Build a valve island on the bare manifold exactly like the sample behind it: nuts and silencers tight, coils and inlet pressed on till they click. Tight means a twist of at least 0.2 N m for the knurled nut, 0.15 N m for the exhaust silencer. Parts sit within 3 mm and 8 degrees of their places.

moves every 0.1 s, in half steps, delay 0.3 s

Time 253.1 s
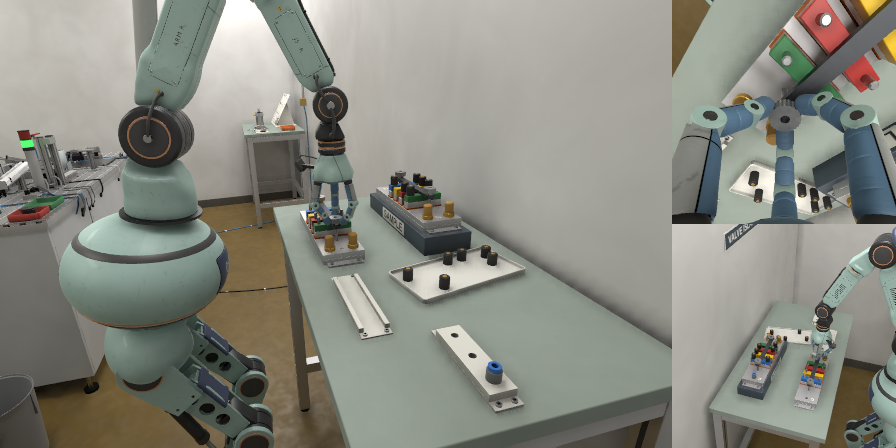C521 R495581466501600500594499534023t500482646i518509646m484511646e448445462

R500498500500578500500
R502498501500564500500i485497494m510488494
R502500501500558500500i484497493m511487493
R500500500500558500500t500513494i482496492m513486491
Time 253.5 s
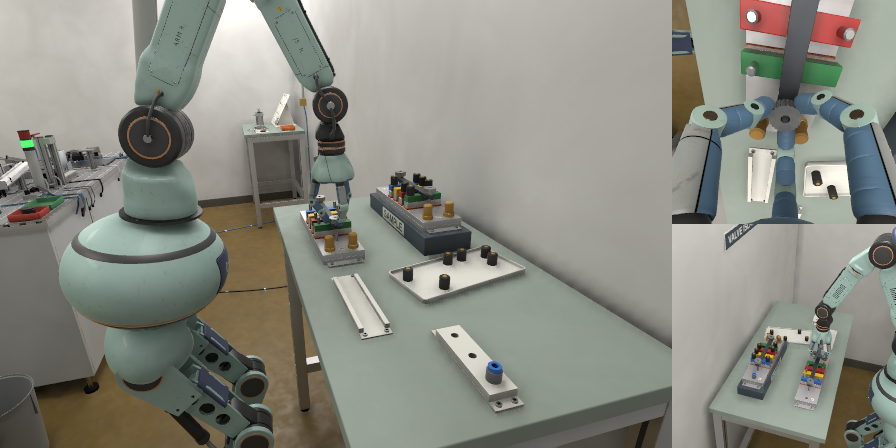C521 R495581466501600500596499473023t500482646i519508646m484512646e448445463

R500500500500560500500t500514493i481495491m514485490
R500500500500558500500t500515493i480495490m515484490
R500498500500558500500
R500498500500556500500i479495490
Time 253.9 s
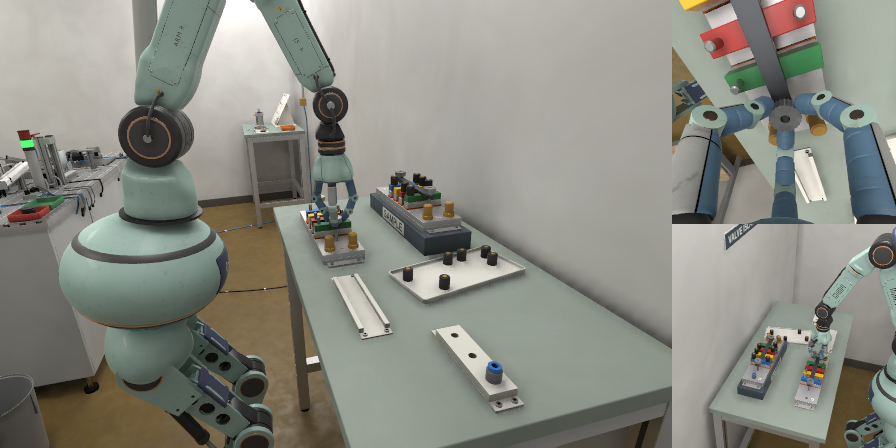C521 R495581466501600500576500435022t500482646i518508646m484511646e448445463

R500500500500544500500
R500500500498528499500i479496490m514483490
R501498498498520499500
R501498498500520500500
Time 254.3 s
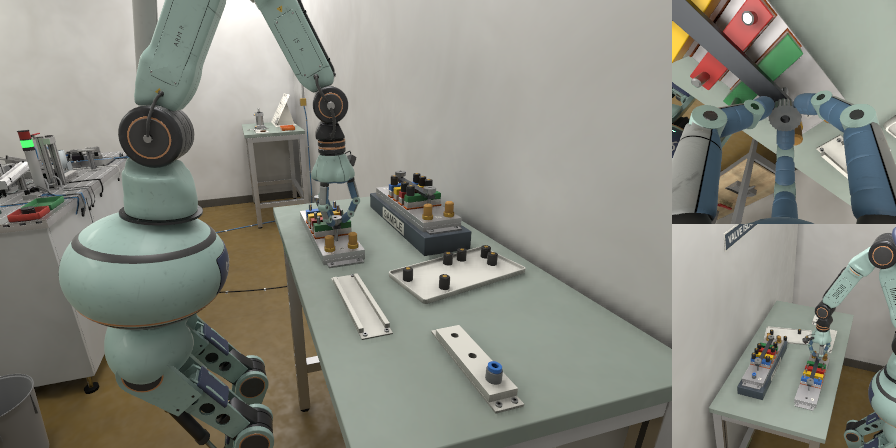C521 R495581466501600500545500411022t500482646i518508646m484511646e448445463

R500500500501520498500
R500500500501520498500
R501498498500520500500
R501500498499522502500i478497490m513483490
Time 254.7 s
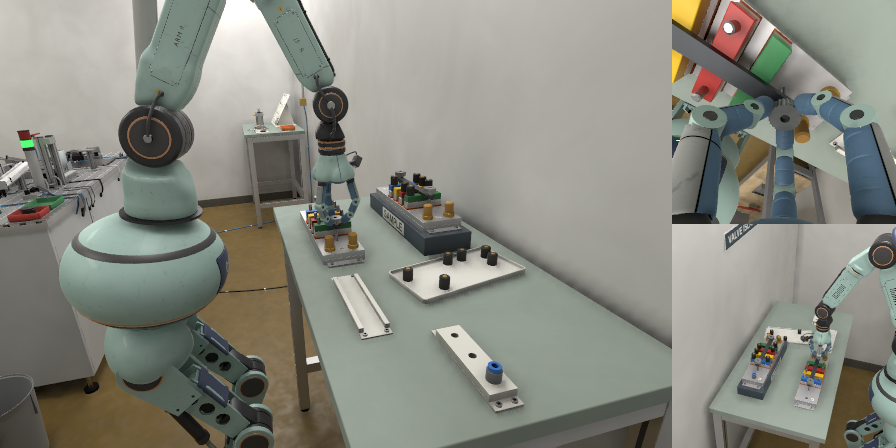C521 R495581466501600500532499405022t500482646i518508646m484510646e448445463

R500500500500522500500
R500498500500520500500
R501500498500520500500
R501500498500520500500
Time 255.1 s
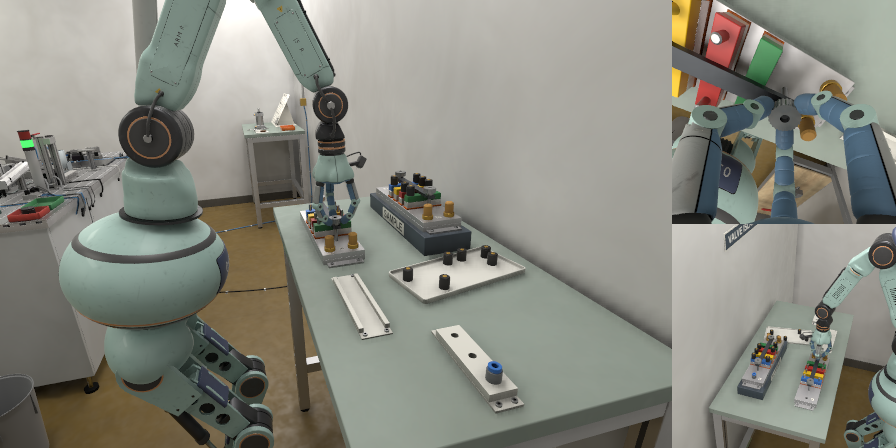C521 R495581466501600500517500401022t500482646i518509646m484510646e448445463

R500498500500520500500
R500500500500494500500
hold
hold
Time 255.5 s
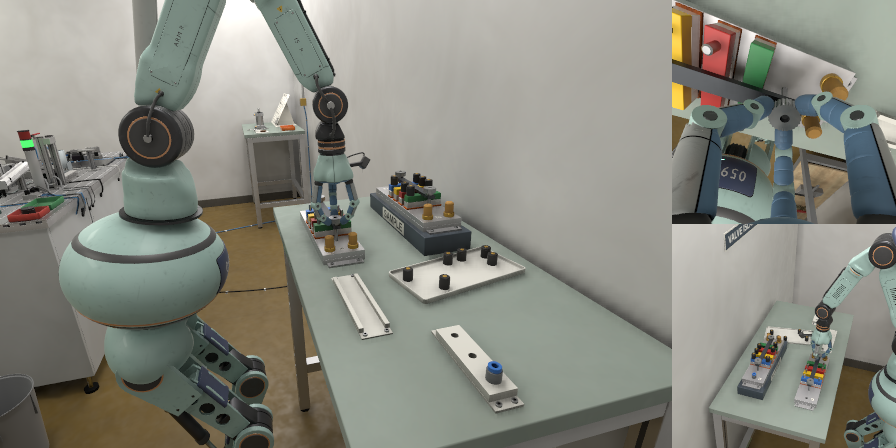C521 R495581466501600500503500400022t500482646i518509646m483509646e448445463

hold
hold
R500500500500506500500i480494491m515485490
R500500500500512500500
hold
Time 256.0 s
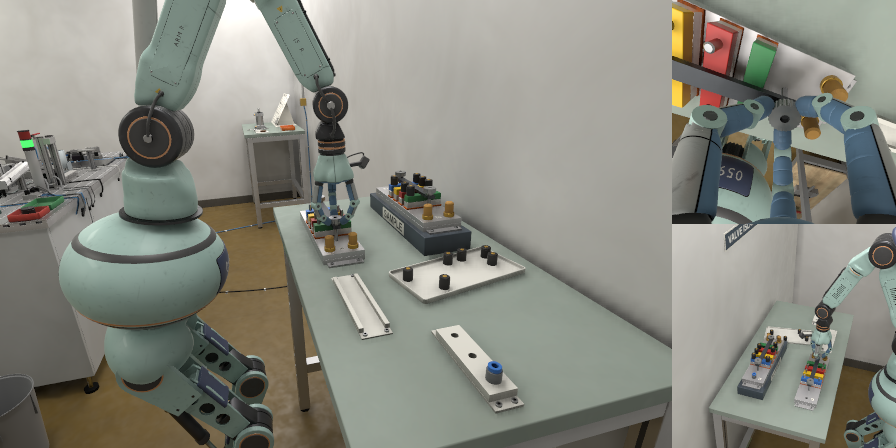C521 R496581466501600500510500401022t500482646i517511646m483508646e448445463

hold
Rt500512495i485495493m512490493
R500498500t500504498i495498498m504496498
Rt500499500i501501500m499500500
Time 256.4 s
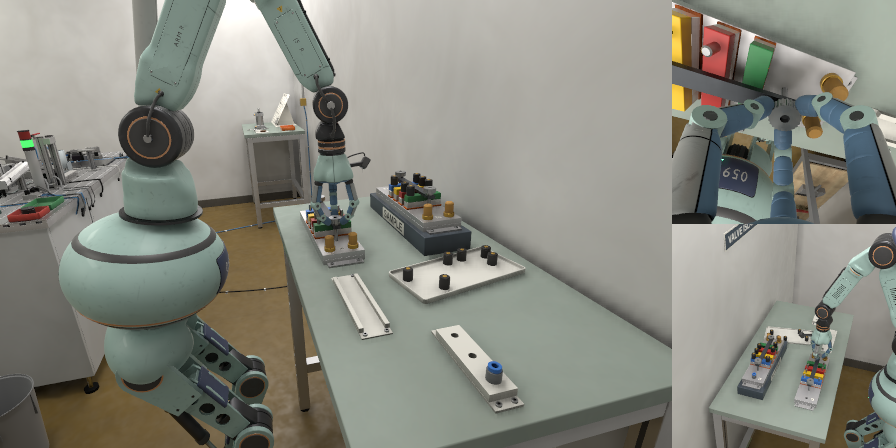C521 R495581466501600500505500400023t500481646i518510646m483509646e448445463

R500494500t500497500i502502500m497501500
R500480500t500496500i503503500m496501500
R503464497500504500500
R514456481500520500500t500497500i501501500m498501500
R532456461500536500500t500498500m499501500
R556468437500552500500i501500500m499501500
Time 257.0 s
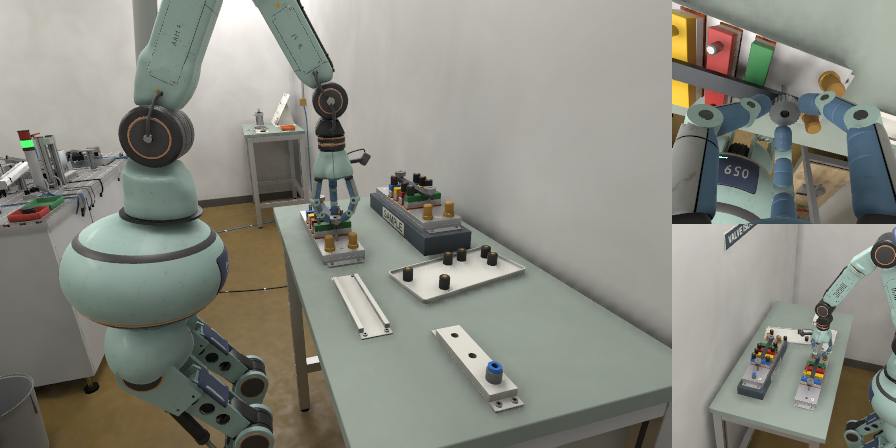C521 R496577466501600500504500400031t500477647i521512646m479511646e444443462

R572484417500562500500t500499500m499501500
R578502408499566502500
R581514405499568502500m500501500
R579530406498568499500
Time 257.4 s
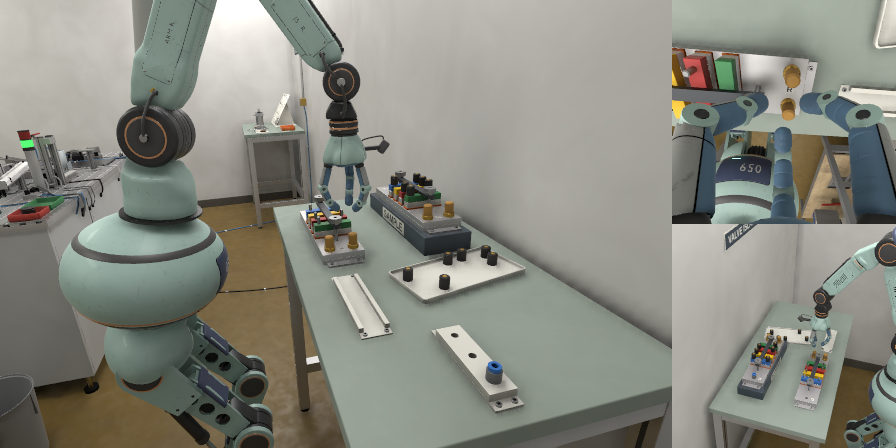C521 R506570453501600500468501405034t500475647i522512646m478512647e446444458

R575544411499568498500
R562558428499562498500
R547566445498554499500
R528558468498540499500
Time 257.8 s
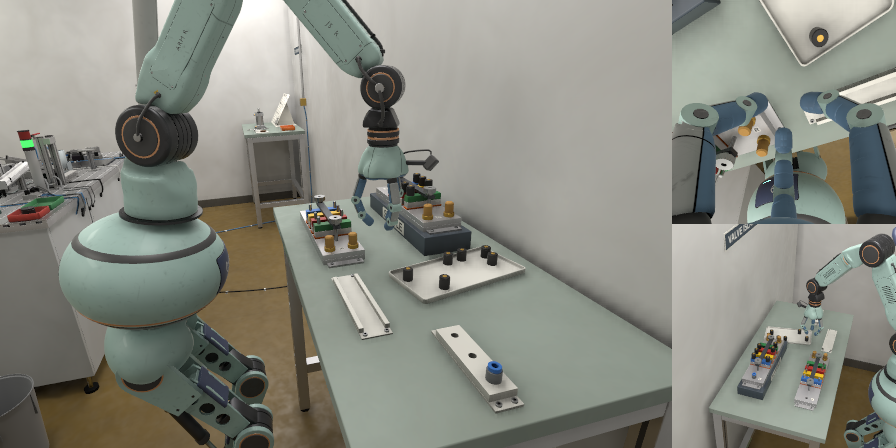C521 R523575433500600501426501433035t500475647i522512646m478512647e462453450

R512544487499526498500
R503524497499514498500
R500510500498504499500
hold
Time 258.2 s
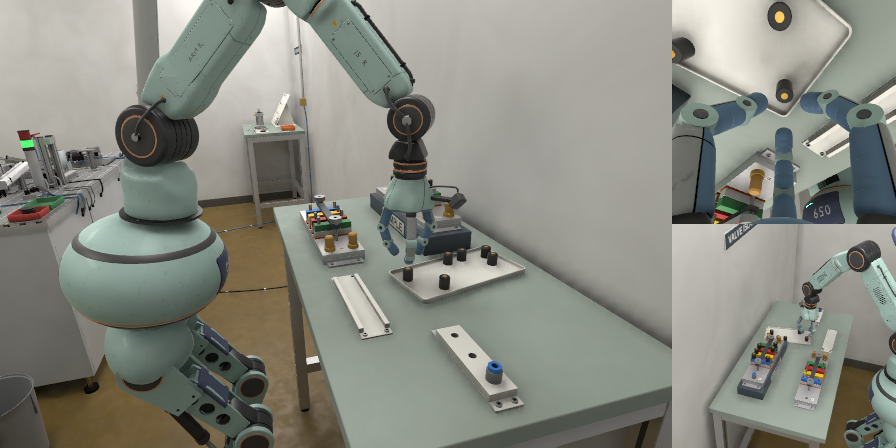C521 R530587424501600500409501460035t500475647i522512646m478512647e472463444

hold
Rt500501500i499500500m501500500
R500504500t500505498i494497498m506497498
R500508500t500501500i499500500m501500500
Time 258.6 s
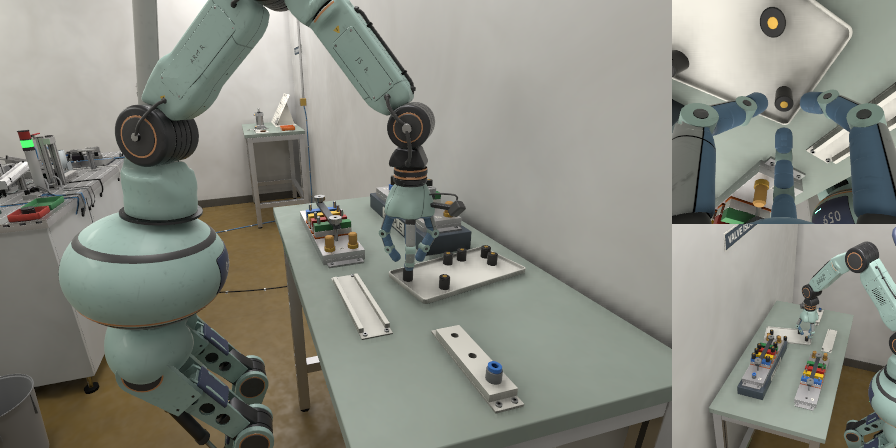C521 R530588424501600500408501461035t500475647i522512646m478512647e472463444

R500510500t500505498i494496497m507496497
R500510500t500498501i502501501m498501501
R500510500
R500512500i503502502
R500512500
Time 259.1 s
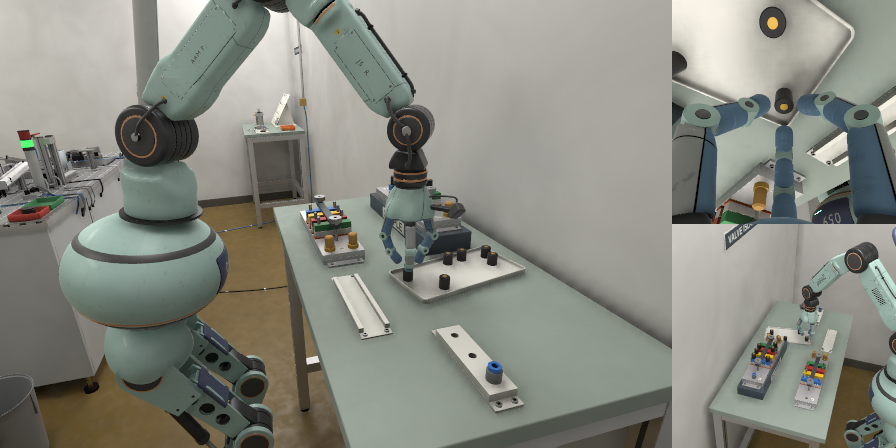C521 R530590424501600500408501461026t500479645i518510645m483510645e473464444

R500512500
R500510500
R500510500
hold
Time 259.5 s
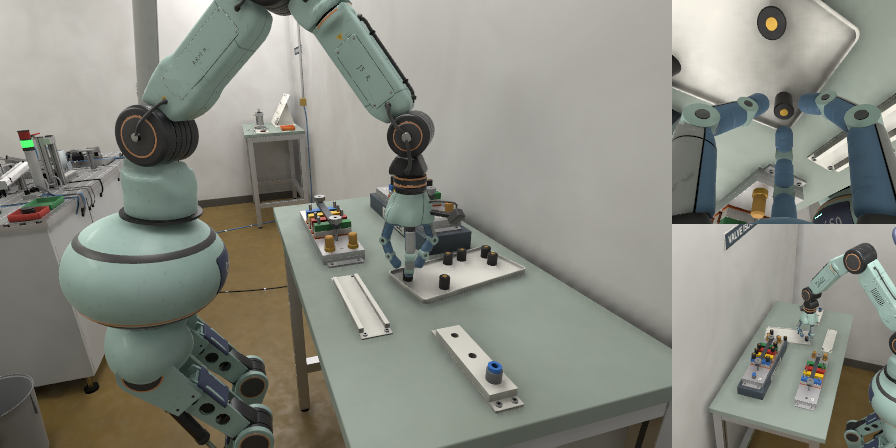C521 R530593424501600500408501461032t500476647i521512647m480512647e475466444

hold
hold
Rt500505500i495497500m504497500
hold
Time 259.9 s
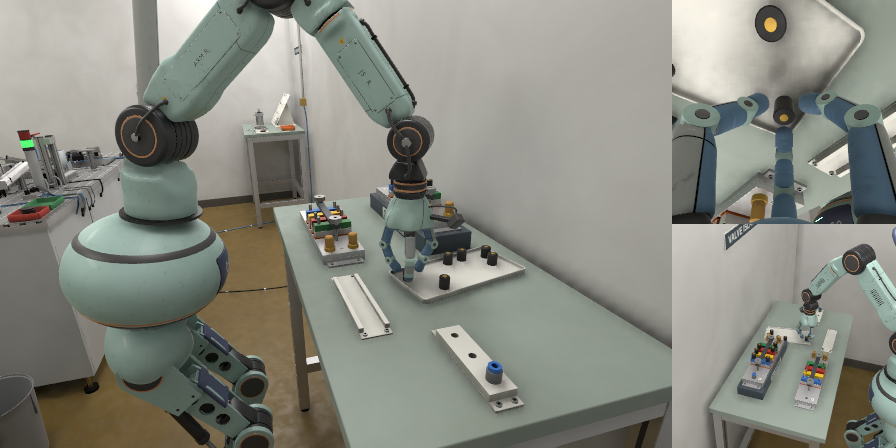C521 R531594424501600500408501461032t500476647i521512647m480512647e475466443

Rt500505500m504497500
Rt500505500i495497500m505498500
Rt500505500i495497500m505498500
Rt500505500i495497500m505498500
Rt500501499i498499499m501499499
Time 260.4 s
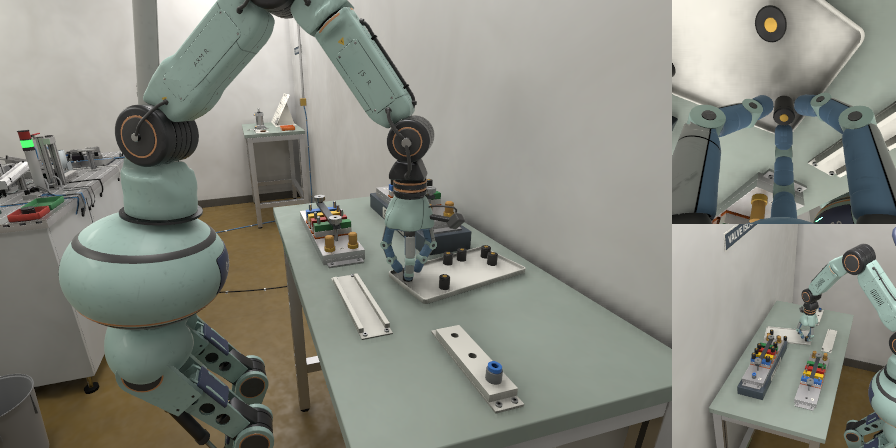C521 R531594424501600500408501461022t500481647i516509647m483509647e475466443

Rt500507496i490494494m509494494
R500502500t500514493i482489488m518490489
Rt500518490i477487484m523487485
Rm522488486
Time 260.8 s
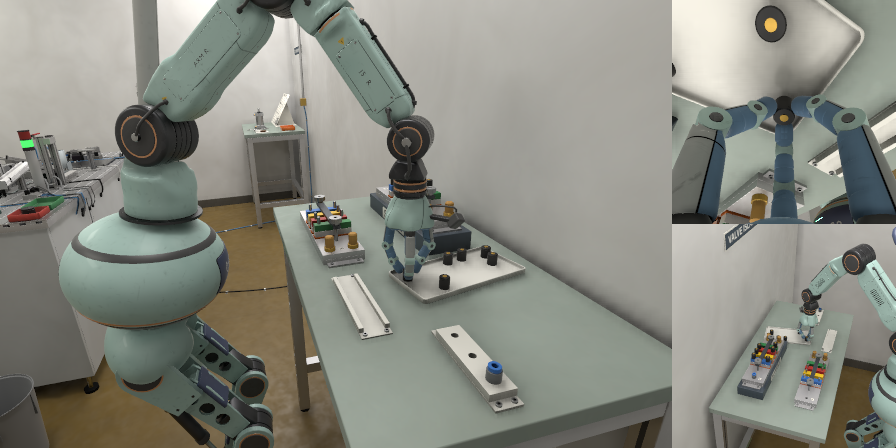C521 R531594424501600500408501461017t500484647i514508648m486508647e475466443

Ri478488486
hold
hold
R500494500
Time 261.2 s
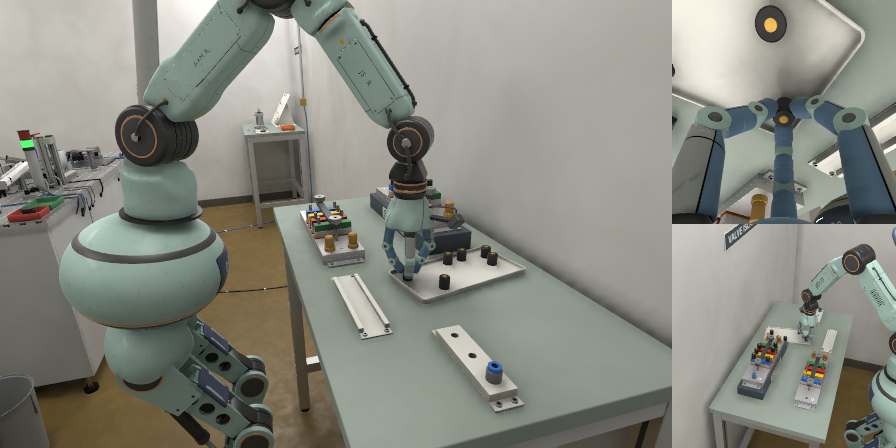C521 R531594424501600500408501461013t500486646i513507646m487507646e475466443

R499484502
R493458510500490500500
R481432522500480500500
R462420545500474500500
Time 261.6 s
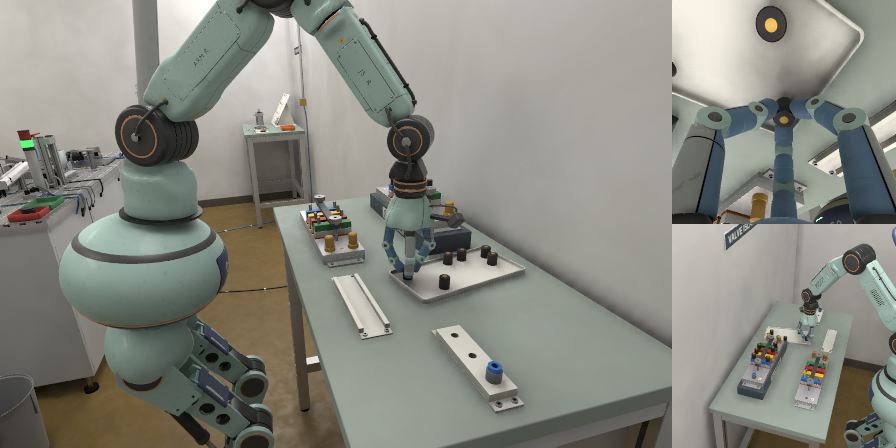C521 R531593425501600500408501461013t500486646i513507646m487507646e474466444

R443424569500470500500
R430438586500466500500
R421450594501466502500
R418464597501466502500
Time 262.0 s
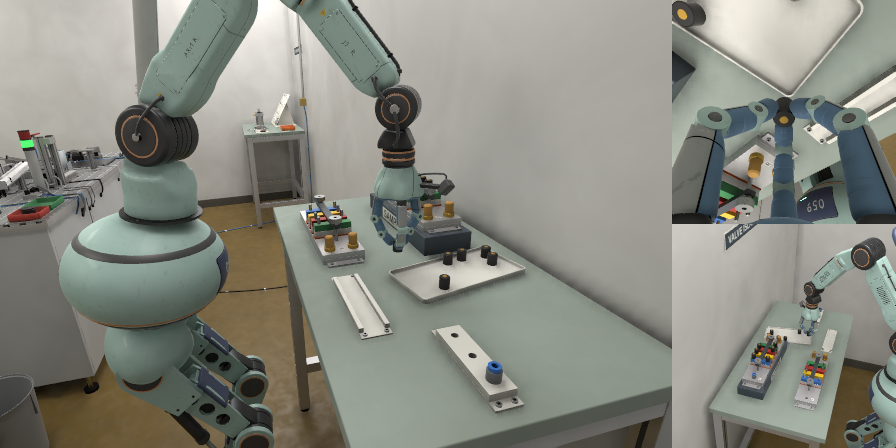C521 R523577434502600499417501445013t500486646i513507646m487507646e462453450

R418474599501466502500
R417484601501466502500
R417494601501466502500
R418506599501466502500
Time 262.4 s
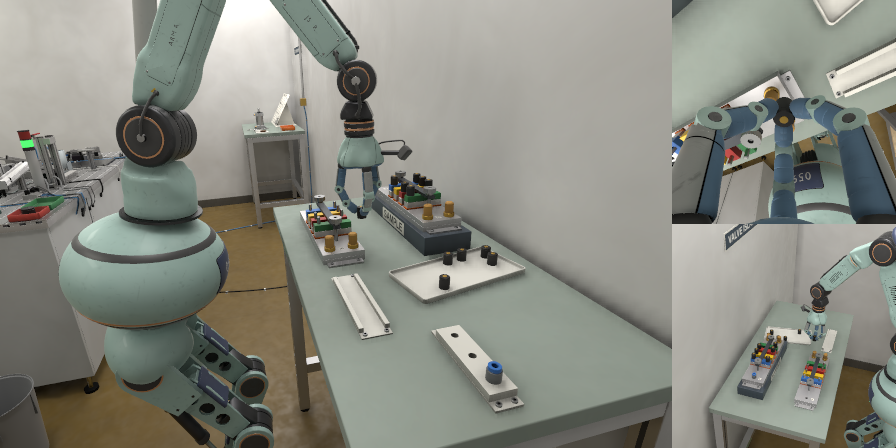C521 R505569455502600499434501425013t500486646i513507646m487507646e444443459

R427518589502470501500
R445532568502474501500
R465538544501482502500
R484528520501492502500
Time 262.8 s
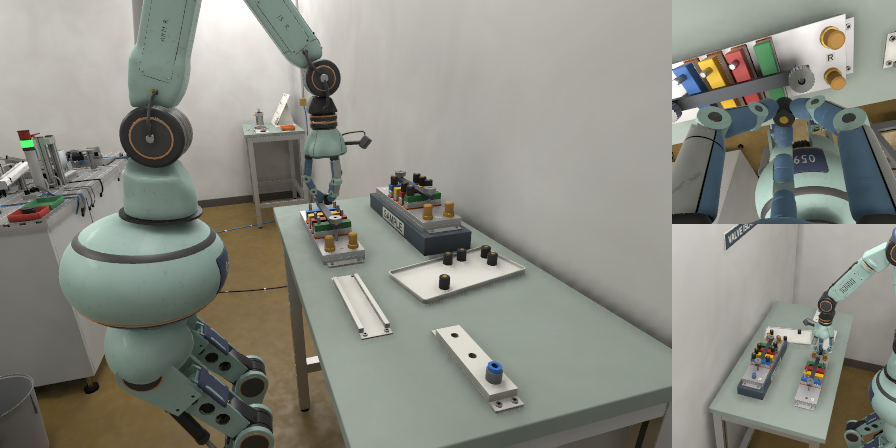C521 R488569476502600499454500411013t500486646i513507646m487507646e433439463

R494514507502496501500
hold
R500502500502500501500
hold
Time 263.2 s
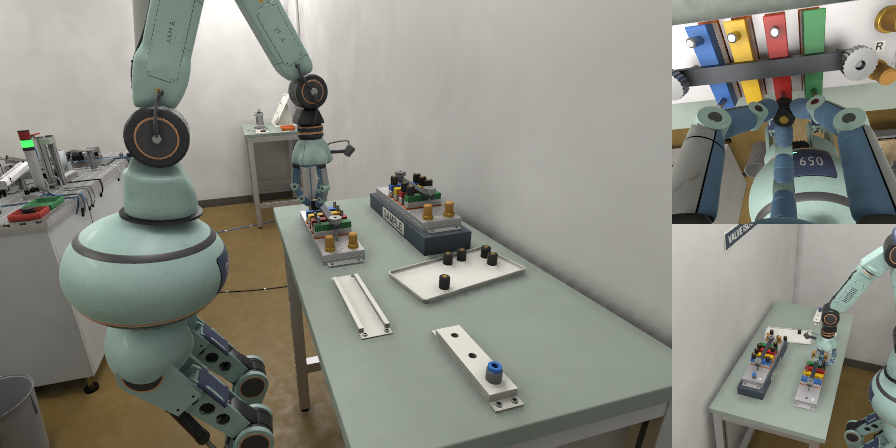C521 R483575482501600500462500408013t500486646i513507646m487507646e436440466

Ri479487486m522489486
hold
hold
R501504498502500499500
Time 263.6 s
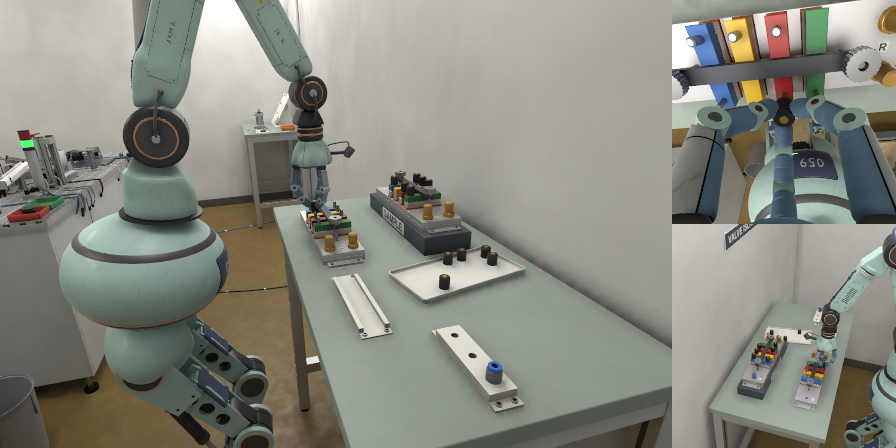C521 R483576482501600501462501408013t500486646i513507646m487507646e437440466

R501508498
R500510500
R499510502
R500510500
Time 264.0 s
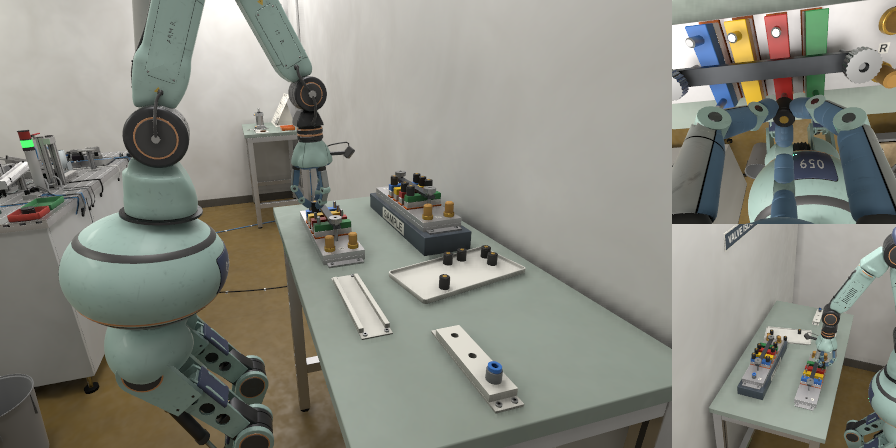C521 R483576482502600502462502408013t500486646i513507646m487508646e437441465

R500510500
R500512500
R500512500
R500510500
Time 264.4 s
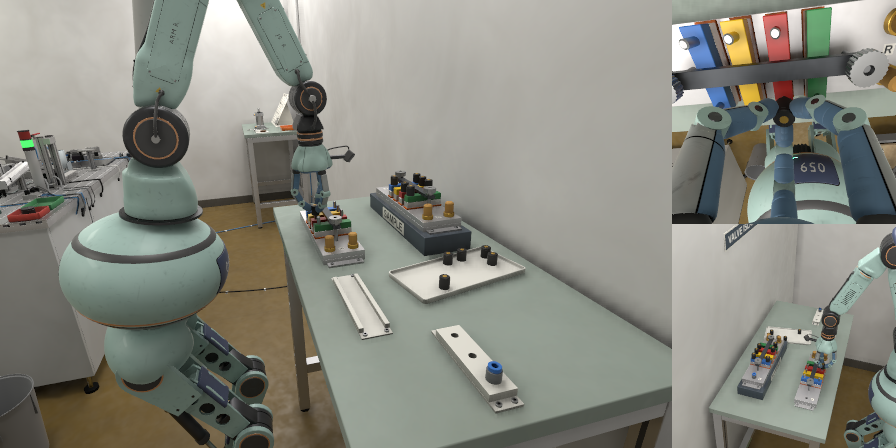C521 R483579482502600502462502408013t500486646i513507646m487508646e439442466

R500510500
R500512500
R500512500
R500516500
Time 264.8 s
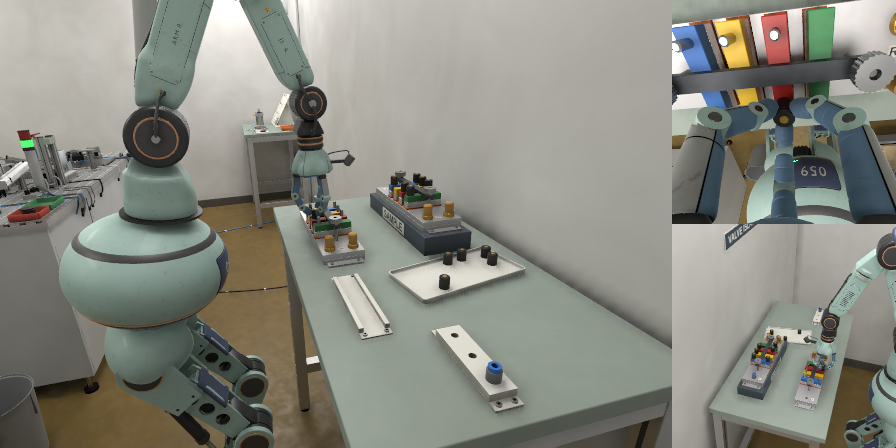C521 R483581482502600502462502408013t500486645i513507646m487508646e442443467

R500520500
R500518500
R500514500
R500500500
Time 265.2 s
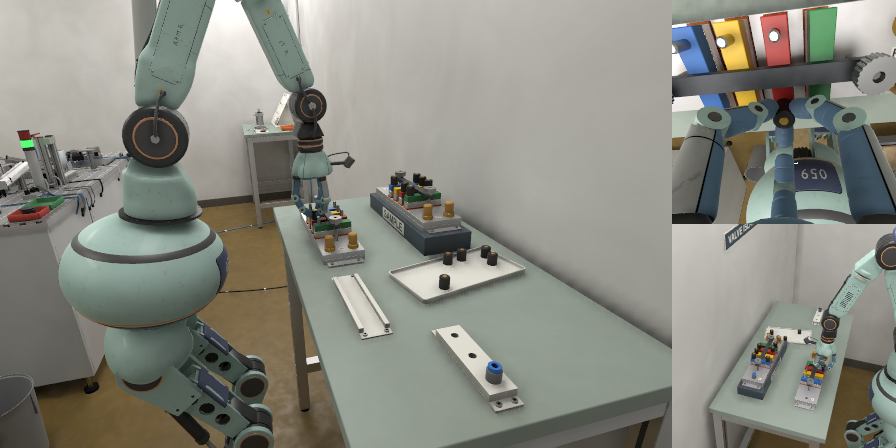C521 R483582482502600502462502408013t500486645i513506646m488508645e443443467

hold
hold
hold
hold
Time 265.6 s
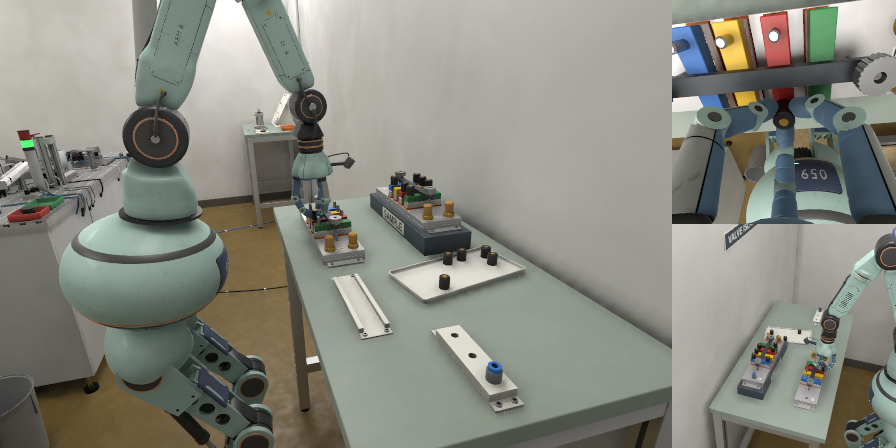C521 R483582482502600502462502408013t500486645i513506646m488508645e443443467

hold
Rt500512494i484492490m515490491
R500500500t500503499i495497498m505497498
Rt500499500i501501500m499501500
R500496500t500497500i503501500m497502500
R500482500t500495500i505503500m496503500
R503466497500502500500t500492500i506504500m494503500
R515456484500510500500t500494500
R532454468500520500500
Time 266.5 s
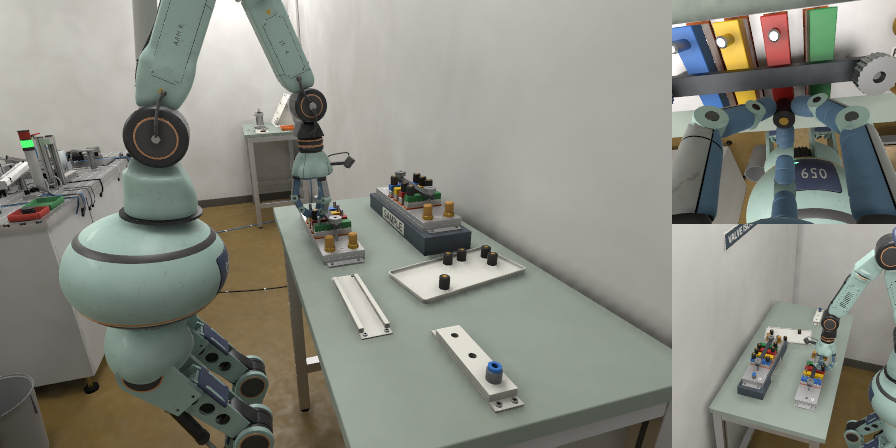C521 R483581482502600502462502408020t500482646i516508646m485510646e441442467

R553462445499530502500t500499501m498500501
R571470425499536502500
R581482415498538499500i500501500
R583492413498538499500
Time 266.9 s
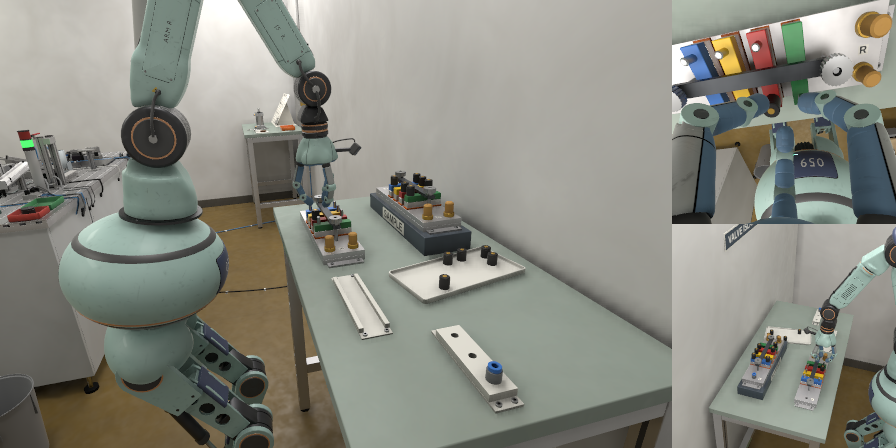C521 R490571475502600502449502414031t500476646i521511646m480512646e436440463

R583498413498540499500
R584504412498540501500
R583510413498538501500
R584514412498540499500
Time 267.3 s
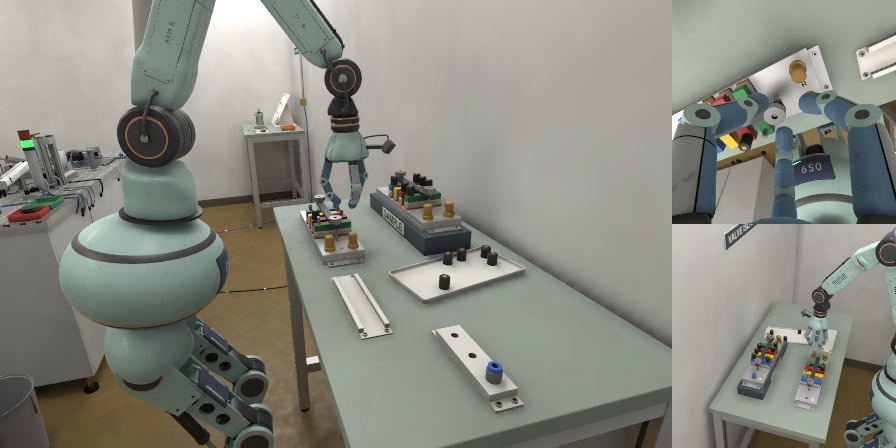C521 R508568456502600501427502432032t500476647i521512646m479512647e446444459

R584520412498540499500
R581524413498538499500
R580534417498538499500
R577542420499538498500
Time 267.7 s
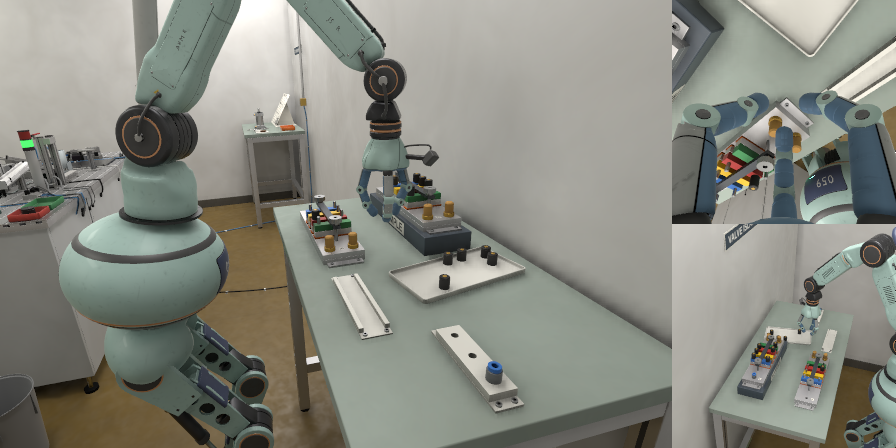C521 R526571437500600501410501457032t500476647i521512646m479512647e460452451

R563552433499534498500
R550558448498530499500
R530552469498524499500
R515542485499516498500
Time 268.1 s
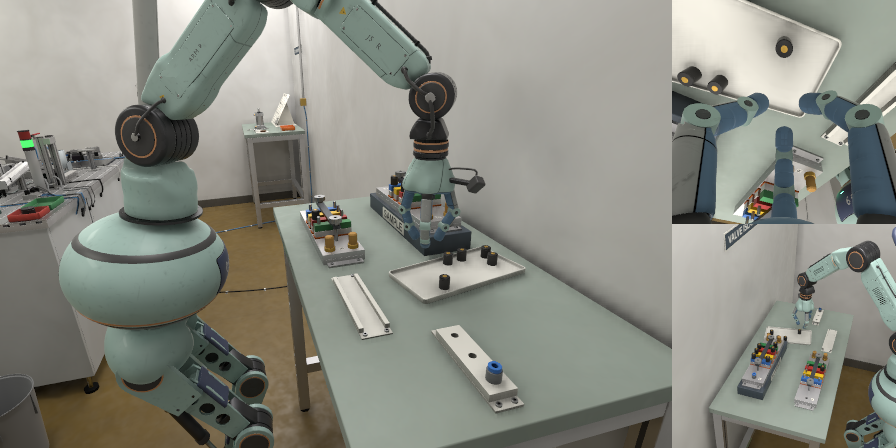C521 R542580420500600501401501483032t500476647i521512646m479512647e474466442

R505524497499508498500
hold
hold
hold
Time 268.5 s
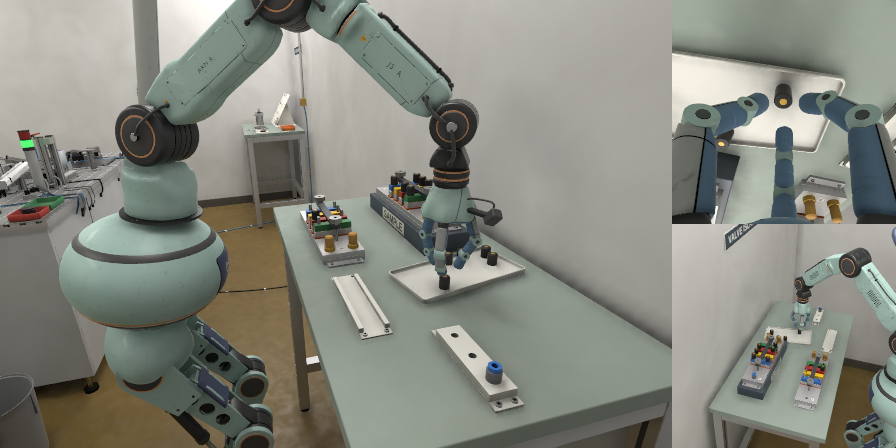C521 R546588415501600501400501496032t500476647i521512646m479512647e480473439

R500502500
R500506500498500499500
R500510500
R500512500
R500512500
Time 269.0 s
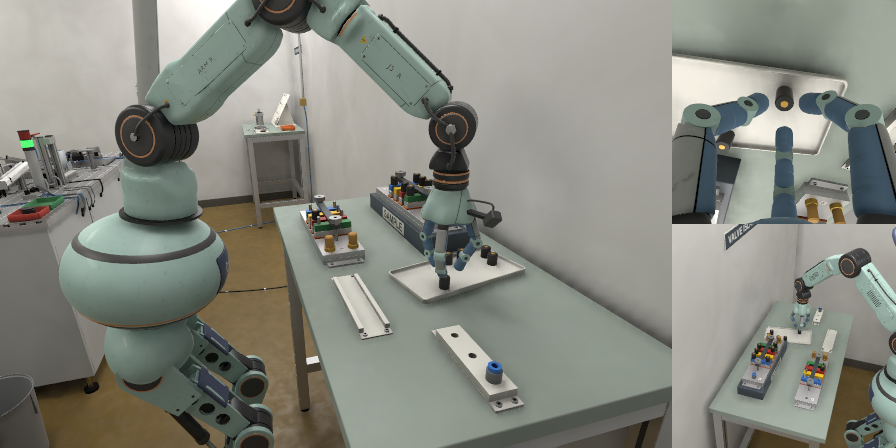C521 R546588415501600500400501496032t500476647i521512646m479512647e480473439

R500512500
R500512500
R500510500
R500510500
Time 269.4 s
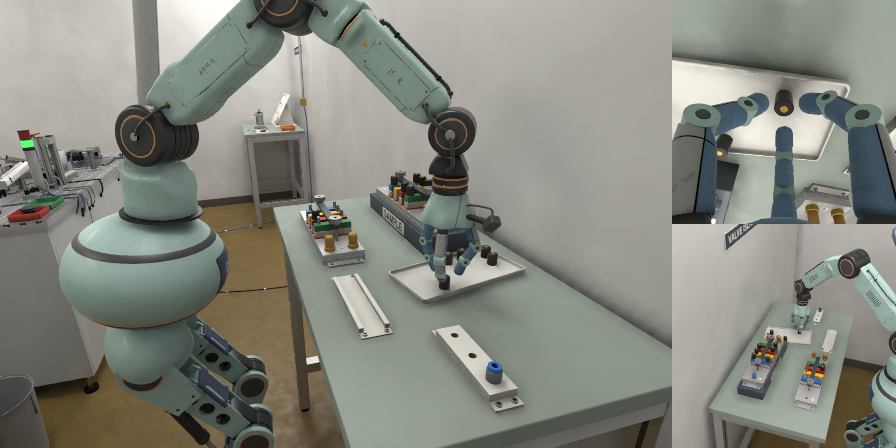C521 R546591415501600499400501496032t500476647i521512646m479512647e481475439

R500512500
R500510500
hold
hold
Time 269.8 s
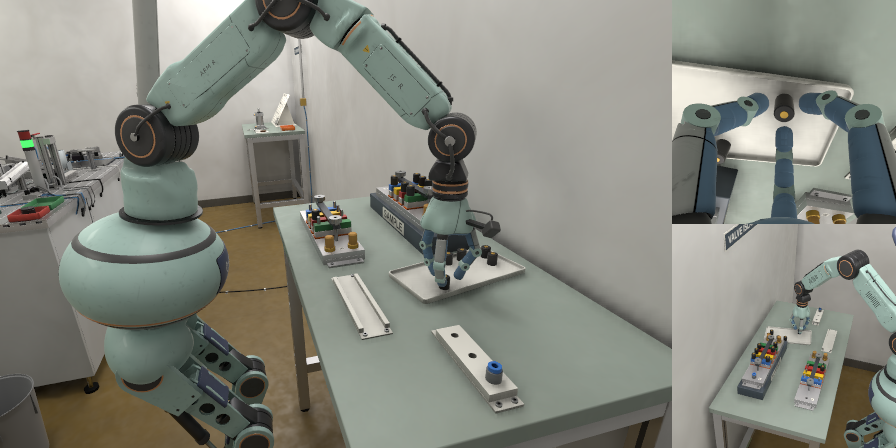C521 R546593415501600500400501496032t500476647i521512646m479512647e482476438

hold
Rt500506500i496498500m505497500
hold
Rt500506500m505497500
Rt500506499i496498500m505497499
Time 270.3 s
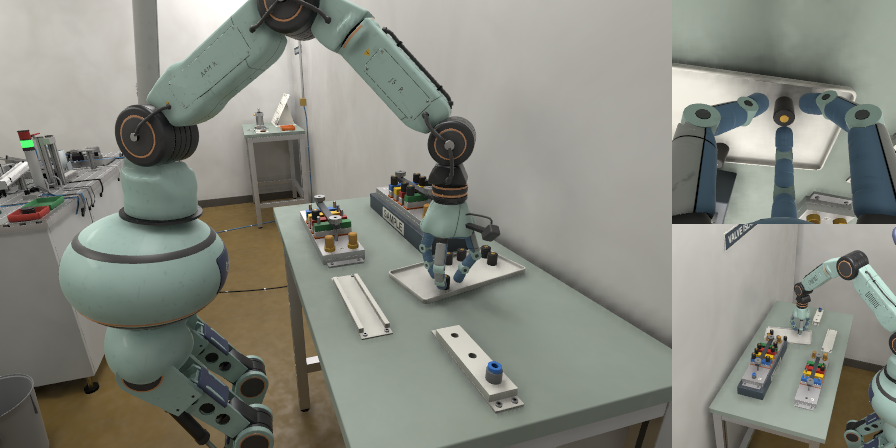C521 R546594415501600500400501496031t500477647i520512646m480512647e482476438

Rt500506500i496498500m505497500
Rt500505500i496498500m505497500
Rt500501500i500499500m501499500
Rt500507496i491495495m509494494
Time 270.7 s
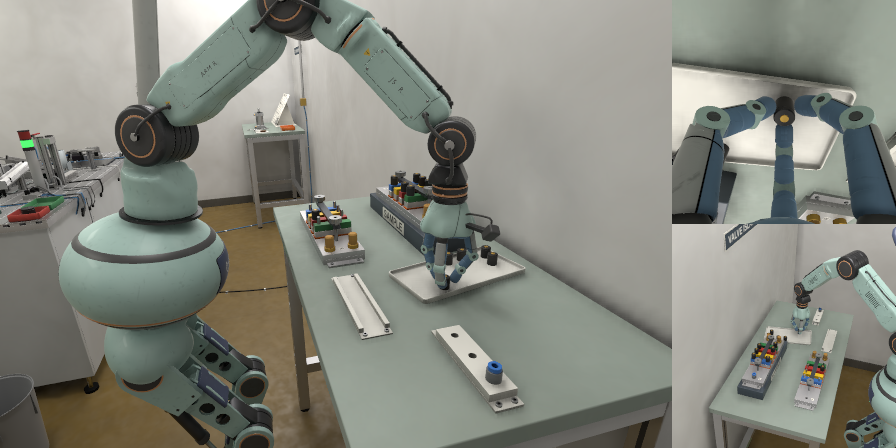C521 R546594415501600499400501496018t500485647i516509647m486509647e482476438

Rt500514492i483490490m517490488
Rt500518489i477487485m523487484
hold
Rm521487486
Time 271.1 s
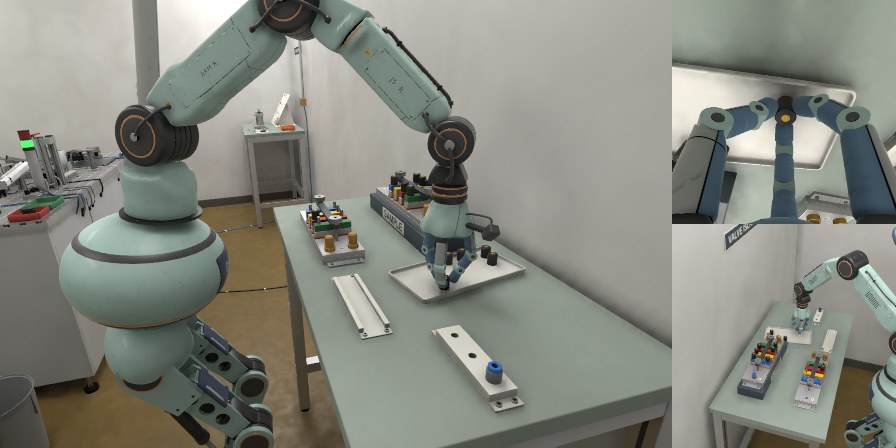C521 R546594415501600500400501496014t500486646i515508646m487508646e482476438

Rt500513493i481490489m518488489
Rt500511495i485492492m514490491
hold
R500498500m515491491
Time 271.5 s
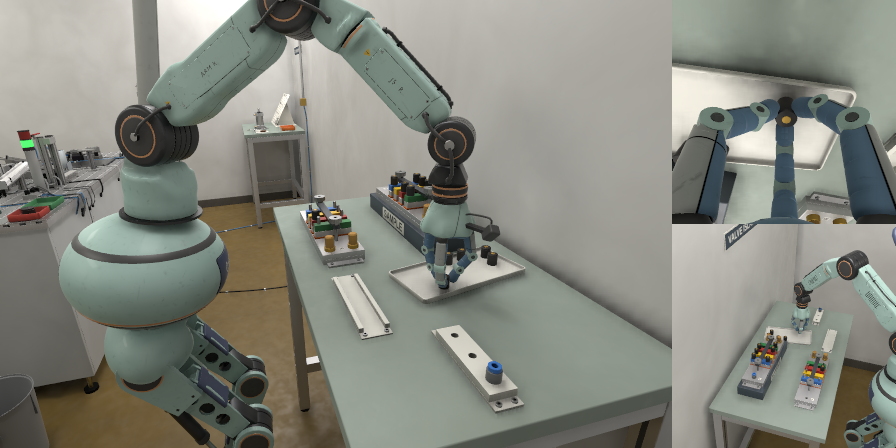C521 R546594415501600500400501496013t500487646i514508646m488508646e482476438

R500492500
R496472505499496502500
R490446514499490502500
R477430535500484500500
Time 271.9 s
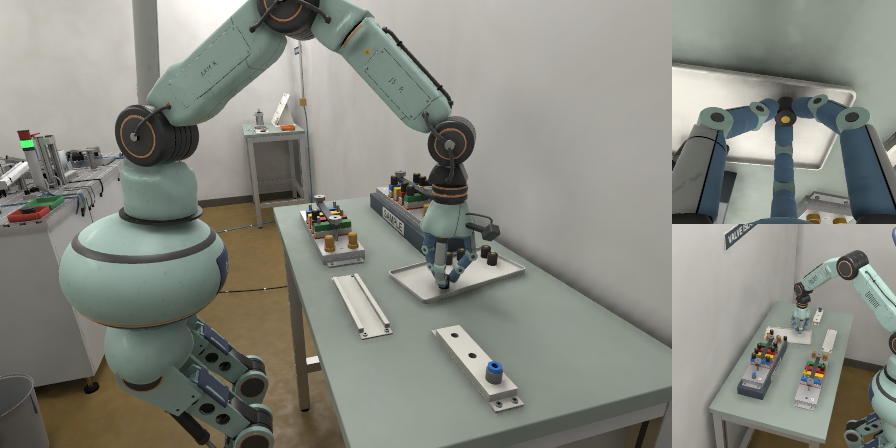C521 R546594415501600500400501496014t500486646i514508646m487507646e482476438

R460426561500480500500
R445432582500478500500t500513493i484491491m516491490
R438442594500478500500t500514492i482489489m518490488
R435458598501478502500t500516491i480488487m520488486
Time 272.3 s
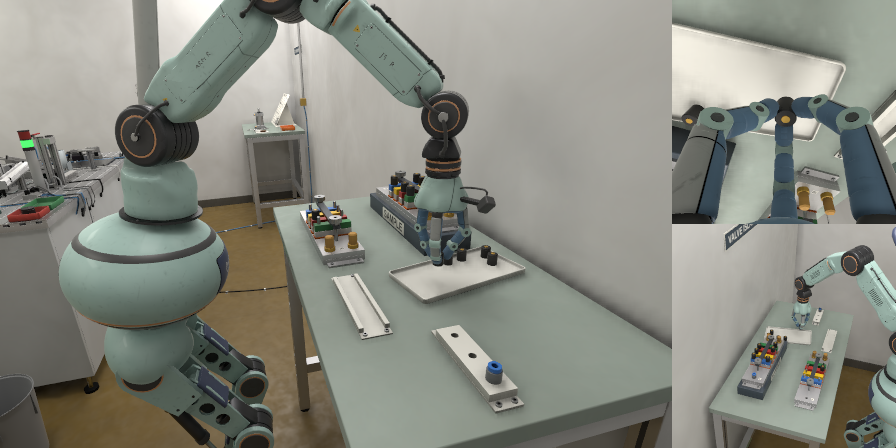C521 R541580423501600499401501485014t500486646i514508646m488507646e474465444

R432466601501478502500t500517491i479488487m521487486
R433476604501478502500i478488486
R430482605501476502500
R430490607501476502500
